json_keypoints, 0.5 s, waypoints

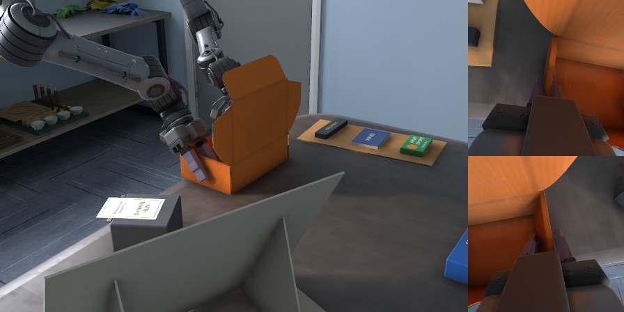R 499 -104 34, 64 -5 -76, -2 -100 4, 35. L 504 116 30, 62 -1 -78, -2 -100 0, 13. Base. Camera 1283 -1003 631, -56 71 -42, 79 61 -3
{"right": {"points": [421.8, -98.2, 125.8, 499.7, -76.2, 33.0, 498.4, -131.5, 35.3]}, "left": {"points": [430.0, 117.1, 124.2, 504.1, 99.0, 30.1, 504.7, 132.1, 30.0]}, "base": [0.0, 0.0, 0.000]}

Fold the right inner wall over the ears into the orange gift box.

{"right": {"points": [421.8, -100.3, 127.2, 499.0, -103.6, 34.8, 498.4, -123.7, 37.3]}, "left": {"points": [428.0, 118.0, 113.7, 504.9, 102.9, 21.8, 505.4, 129.4, 21.8]}, "base": [0.1, 0.1, 0.000]}
